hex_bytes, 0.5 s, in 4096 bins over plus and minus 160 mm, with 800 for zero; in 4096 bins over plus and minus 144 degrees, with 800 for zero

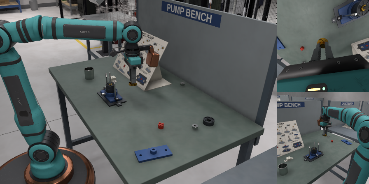R -26 521 1106, 1 100 0, -31 1 95, 15. Camera 694, 0 47 88, 100 0 0

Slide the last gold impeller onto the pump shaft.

A02CDF6168028047A3FF8
